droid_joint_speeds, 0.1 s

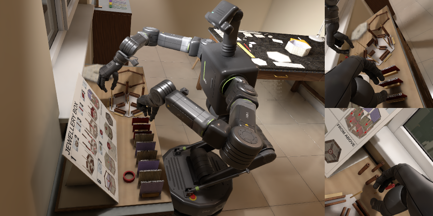R joints 99 29 -80 96 63 -73 47, 587 -47 124, -1 0 -100, 93 36 0, 19, tips 15 30 124, 23 64 125, 6 64 125, -10 40 66, -22 39 60. L joints 113 65 -93 120 112 -59 -23, 419 174 137, 0 0 -100, -26 97 0, 20, tips 15 -29 124, 23 -64 125, 6 -64 125, -10 -40 66, -22 -40 60. Torso joints 169. Base. Camera 585 923 775, -22 -76 -61, -98 17 14

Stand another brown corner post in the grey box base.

[-0.01, -0.37, 0.06, -0.81, 0.19, 0.18, -0.62, 0.80, 0.000, 0.000, 0.000, 0.000, 0.000, 0.000, 0.000, 0.000, 0.000, 0.000, 0.000, 0.000, 0.000, 0.000, 0.000, 0.00, 0.00, 0.00, 0.01, 0.00, 0.00, 0.01, 0.80, 0.000, 0.000, 0.000, 0.000, 0.000, 0.000, 0.000, 0.000, 0.000, 0.000, 0.000, 0.000, 0.000, 0.000, 0.000, 0.000, 0.000, 0.000, 0.00]
